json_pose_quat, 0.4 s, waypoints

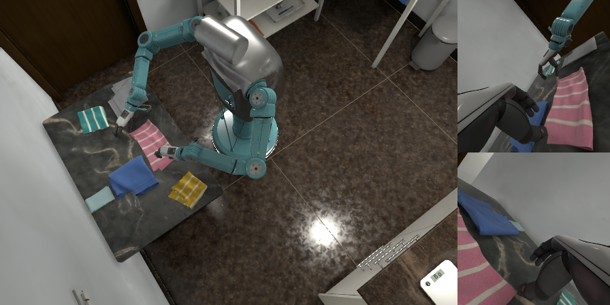R 676 -160 800, 38 12 -92, 88 28 40, 51, tips 15 14 125, 21 80 126, 4 80 126. L 571 103 852, 24 -24 -94, -65 68 -33, 31, tips 15 -24 125, 21 -69 126, 4 -70 125. Base. Camera 637 798 2409, -19 -31 -93, -81 58 -3
{"right": {"position": [0.676, -0.160, 0.800], "rotation": [0.119, 0.578, 0.790, 0.163], "gripper": 0.051, "thumb": [0.015, 0.014, 0.125], "index": [0.021, 0.080, 0.126], "middle": [0.004, 0.080, 0.126]}, "left": {"position": [0.571, 0.103, 0.852], "rotation": [0.066, -0.368, 0.914, -0.156], "gripper": 0.031, "thumb": [0.015, -0.024, 0.125], "index": [0.021, -0.069, 0.126], "middle": [0.004, -0.070, 0.125]}, "base": [0.000, 0.000, 0.000]}

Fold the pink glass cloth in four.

{"right": {"position": [0.669, -0.149, 0.820], "rotation": [0.082, 0.491, 0.857, 0.133], "gripper": 0.070, "thumb": [0.015, 0.005, 0.125], "index": [0.021, 0.089, 0.126], "middle": [0.004, 0.089, 0.126]}, "left": {"position": [0.576, 0.130, 0.852], "rotation": [0.058, -0.338, 0.926, -0.158], "gripper": 0.030}}
